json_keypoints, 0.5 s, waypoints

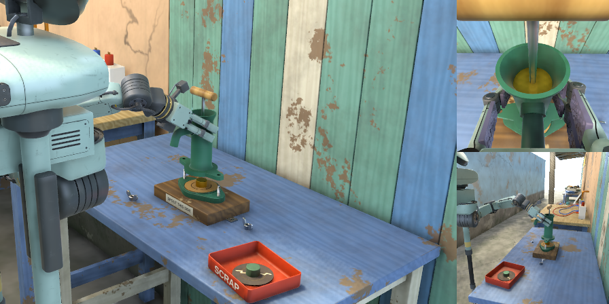R 710 189 216, 85 1 -53, 1 -100 0, 57. Base. Camera -288 -1020 727, 63 70 -34, 75 -66 4
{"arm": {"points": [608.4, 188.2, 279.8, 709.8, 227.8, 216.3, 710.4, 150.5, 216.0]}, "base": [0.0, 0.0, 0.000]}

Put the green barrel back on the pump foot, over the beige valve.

{"arm": {"points": [605.2, 184.4, 281.7, 706.9, 218.3, 218.0, 707.1, 150.7, 218.1]}, "base": [0.0, -0.1, 0.000]}
